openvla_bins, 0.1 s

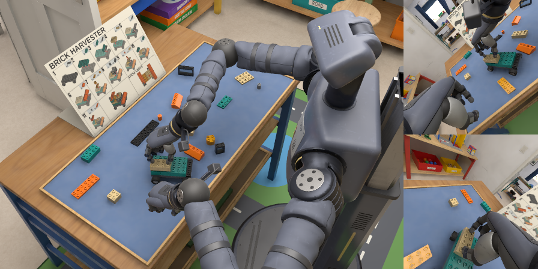R -126 81 1272, 0 69 72, -100 -6 6, 20, tips 15 26 124, 15 75 126, 6 45 63, -11 43 56, -22 42 51. L -89 201 1116, 0 65 76, 77 49 -42, 9, tips 15 -30 124, 15 -64 126, 7 -44 74, -10 -41 66, -21 -39 59. Base. Camera 1859, 0 -65 -76

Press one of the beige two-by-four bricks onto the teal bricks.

128 128 129 128 128 128 11 128 128 128 128 128 128 128 128 128 128 128 128 128 128 128 128 128 128 128 128 128 23 128 128 128 128 128 128 128 128 128 128 128 128 128 128 128 128 128 128
